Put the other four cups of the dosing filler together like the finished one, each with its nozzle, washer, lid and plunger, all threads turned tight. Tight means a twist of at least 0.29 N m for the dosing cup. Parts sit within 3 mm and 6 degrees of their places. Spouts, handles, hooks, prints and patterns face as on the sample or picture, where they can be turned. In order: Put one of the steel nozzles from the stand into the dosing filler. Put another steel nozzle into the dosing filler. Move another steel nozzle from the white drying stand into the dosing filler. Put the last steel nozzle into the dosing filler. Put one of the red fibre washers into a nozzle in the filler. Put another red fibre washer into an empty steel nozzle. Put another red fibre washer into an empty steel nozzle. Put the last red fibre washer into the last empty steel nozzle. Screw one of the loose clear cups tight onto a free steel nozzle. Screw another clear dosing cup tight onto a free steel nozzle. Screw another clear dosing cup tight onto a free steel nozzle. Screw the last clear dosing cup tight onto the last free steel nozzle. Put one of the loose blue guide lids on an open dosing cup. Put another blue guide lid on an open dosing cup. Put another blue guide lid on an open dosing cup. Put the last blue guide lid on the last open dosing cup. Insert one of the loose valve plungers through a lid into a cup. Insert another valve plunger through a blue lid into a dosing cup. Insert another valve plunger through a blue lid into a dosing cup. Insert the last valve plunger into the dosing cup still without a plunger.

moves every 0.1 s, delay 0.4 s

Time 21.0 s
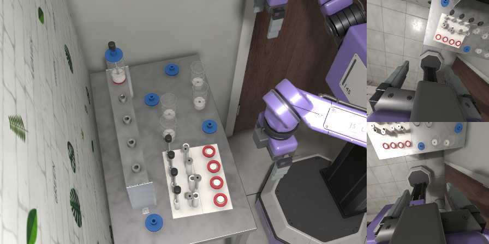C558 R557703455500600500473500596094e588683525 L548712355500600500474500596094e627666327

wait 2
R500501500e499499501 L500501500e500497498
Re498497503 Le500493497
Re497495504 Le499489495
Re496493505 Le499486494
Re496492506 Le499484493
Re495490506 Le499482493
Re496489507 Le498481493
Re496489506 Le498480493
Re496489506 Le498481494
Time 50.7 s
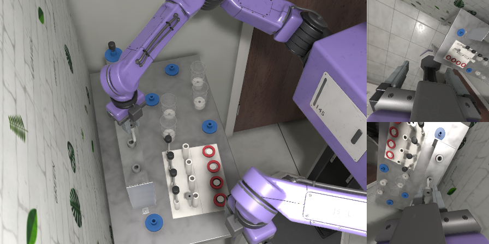C558 R462745398501600500430501429023e517677459 L530712310500600500456500590094e612649291

R501505499
R502511498
R502518498e497509500
R501522499e496511500
R500534500e495516500
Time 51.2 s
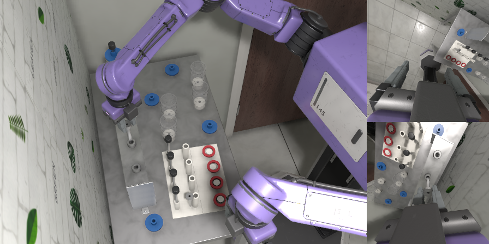C558 R460746399501600500430500429023e517677459 L531712310500600500456500590094e612649291

R500543500
R500544500
R500536500
R500522500
R500511500500500500510
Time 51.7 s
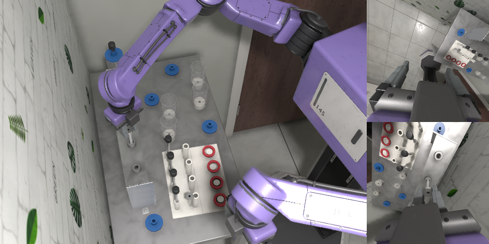C558 R460754398501600500430501429023e516681458 L531712310500600500456500590094e612649291

R500504500
hold
hold
hold
hold
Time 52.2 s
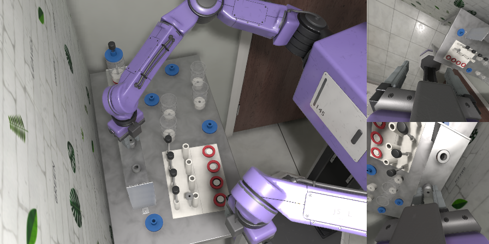C558 R460768398501600500430501429033e514686457 L531712310500600500456500590094e612649291

R500493500
R502486499
R508479494500498500500
R517477487500495500500
R530477477500491500500e504487501
R541480469500488500503
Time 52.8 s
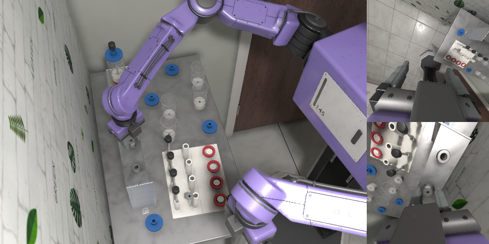C558 R460767398501600500430501429033e514686457 L531712310500600500456500590094e612649291

R549485464500486500500
R552491462500486500500
R553500461500486500500e501492485
R553508461500486500500
R550519463500486499500
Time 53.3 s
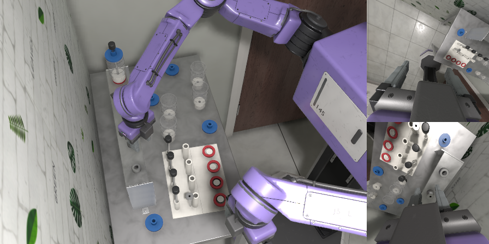C558 R471758390500600500438500422036e515681457 L531712310500600500456500590094e612649291

R547528466499486499500
R539540472499486499500
R532549478499486500500e493522475
R521553485500488500500e492529479
R512551491500490500500
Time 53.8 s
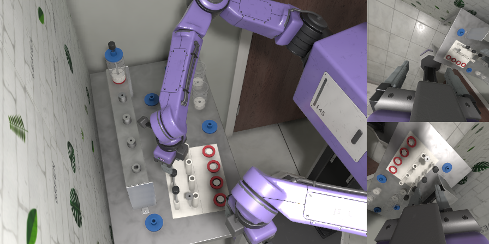C558 R493760373500600501456501410036e516677450 L531712310500600500456500590094e612649291

R504541497
R501530500499497500500
R500517500
hold
hold
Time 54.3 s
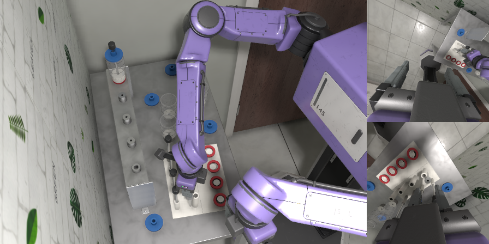C558 R504781365500600501473501404036e513686439 L531712310500600500456500590094e612649291

hold
R500507501
R499515501
R499523501
R499523500
R500518500
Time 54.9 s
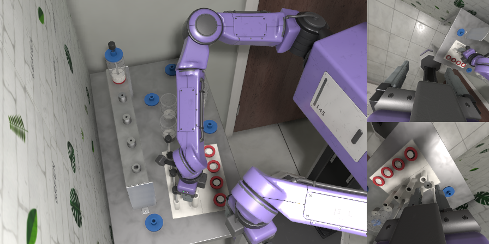C558 R504787365500600500475500403036e512690437 L531712310500600500456500590094e612649291

R500511500
hold
R500501500500500501500
hold
R500500500500500500482
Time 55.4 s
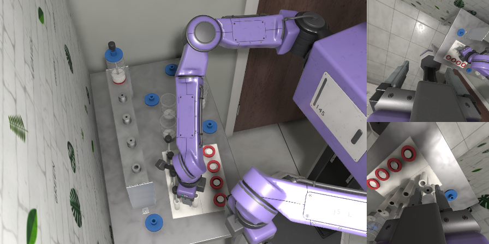C558 R504795365501600500475500403036e512694435 L531712310500600500456500590094e612649291

R500500500
hold
hold
hold
hold
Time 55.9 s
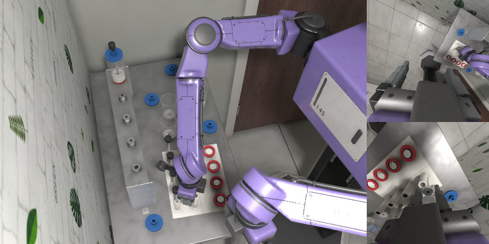C558 R504796365500600500475500403035e512695435 L531712310500600500456500590094e612649291

R500493500e500498503
R500484500e500494505
R500465500e501483511
R501450500e503473513
R501437500e505467515
R501432500e508464514
R500431500e509466514
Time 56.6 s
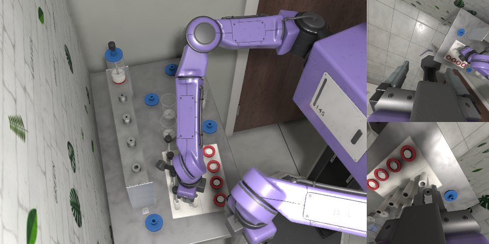C558 R504794365500600500475500403022e512694436 L531712310500600500456500590094e612649291

R499434500e510469512
R496445502e508476510
R489456504e506484509
R473465508
R456470513
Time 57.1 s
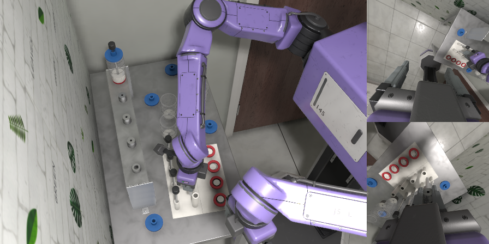C558 R504769365500600499475499403022e514681442 L531712310500600500456500590094e612649291

R443475517
R437482520
R435490520
R438497519e494516495
R449501515
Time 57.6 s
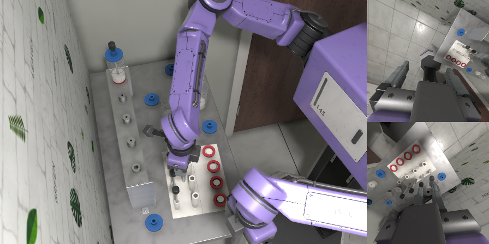C558 R496749367500600500475500403022e517674446 L531712310500600500456500590094e612649291

R464504511
R480503506
R492502503
hold
hold
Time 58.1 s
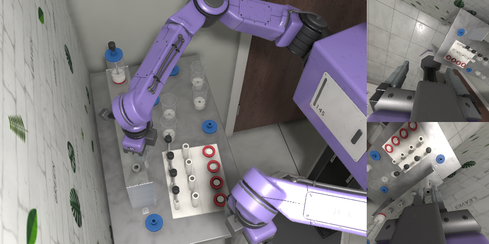C558 R470745376501600500475500403022e515679446 L531712310500600500456500590094e612649291

hold
R501502499500500503500
R501504498499500505500
R502508499499500505500
R501513499
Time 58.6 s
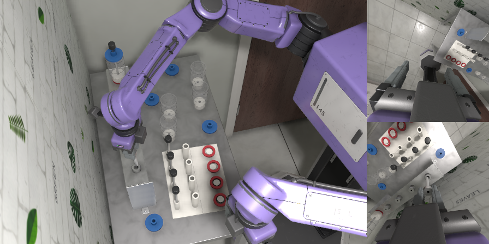C558 R465746378500600500475500403022e514681445 L531712310500600500456500590094e612649291

R501519500
R500525500
R500534500
R500541500e495520499
R501540500
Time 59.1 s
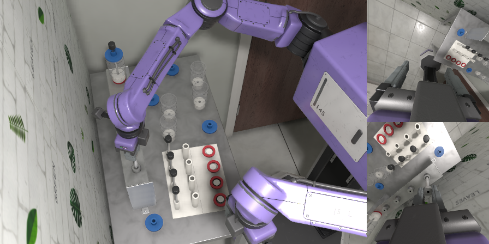C558 R465748377495600499475498403022e514680446 L531712310500600500456500590094e612649291

R501532500
R501520500
R501510500500500500511
R501504499
hold
